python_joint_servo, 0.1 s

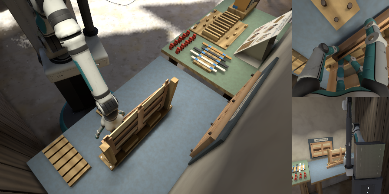R joints -13 28 120 1 31 -8, 496 106 94, 1 1 -100, 93 36 1, 18, tips 0 -19 146, 92 -30 144, 9 13 145, -8 13 145, -91 -29 144. Torso joints 649. Base. Camera 844 70 934, -46 27 -85, 44 89 5
arm.servo_j([-0.234, 0.487, 2.101, 0.009, 0.545, -0.147])
arm.gripper.move(0.018)
arm.move_thumb(0.000, -0.019, 0.146)
arm.move_index(0.092, -0.030, 0.144)
arm.move_middle(0.009, 0.013, 0.145)
arm.move_ring(-0.008, 0.013, 0.145)
arm.move_little(-0.091, -0.029, 0.144)
torso.move(0.649)
base.move(0.000, 0.000, 0.000)

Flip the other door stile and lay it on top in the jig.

arm.servo_j([-0.214, 0.379, 2.095, 0.007, 0.665, -0.164])
arm.gripper.move(0.002)
arm.move_thumb(0.000, -0.011, 0.142)
arm.move_index(0.090, -0.029, 0.145)
arm.move_middle(0.006, 0.008, 0.142)
arm.move_ring(-0.007, 0.008, 0.142)
arm.move_little(-0.089, -0.029, 0.145)
